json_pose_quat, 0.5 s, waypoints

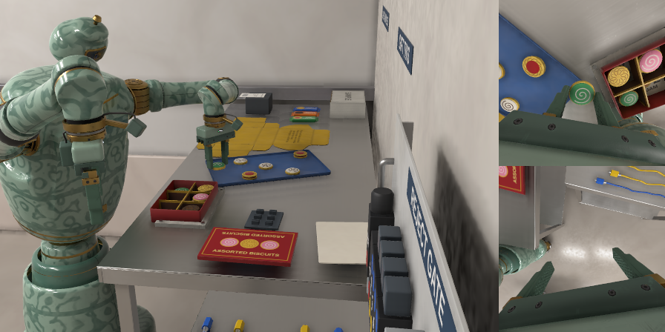R 641 -437 269, 0 1 -100, 71 -70 -1, 110. L 433 243 83, 0 0 -100, -33 -94 0, 46. Base. Camera 1315 -1041 651, -48 80 -35, 86 50 -3
{"right": {"position": [0.641, -0.437, 0.269], "rotation": [0.004, -0.922, -0.387, -0.001], "gripper": 0.110}, "left": {"position": [0.433, 0.243, 0.083], "rotation": [0.002, -0.985, 0.170, -0.001], "gripper": 0.046}, "base": [0.000, 0.000, 0.000]}

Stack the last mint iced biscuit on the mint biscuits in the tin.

{"left": {"position": [0.381, 0.141, 0.075], "rotation": [0.000, -0.978, 0.211, 0.000], "gripper": 0.044}}
